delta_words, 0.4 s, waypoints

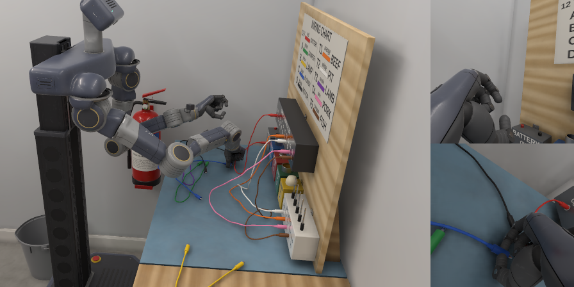R 115 788 1508, 0 100 1, 30 -1 95, 0, tips 18 36 105, 19 56 108, 7 44 63, -10 41 57, -22 41 51. L 88 562 1583, 94 33 8, -19 69 -70, 11, tips 17 -28 107, 18 -66 108, 6 -44 74, -10 -40 66, -22 -40 59. Base. Camera 786, 3 41 91, 100 -7 0

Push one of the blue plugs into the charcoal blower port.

R left 8 up 48 near 10 tipaway 0 open 1t502515492i503485490m500501499r500500500l501499500 L right 0 close 1t500500500i500500500m500500501r500500500l500500500 B500500500
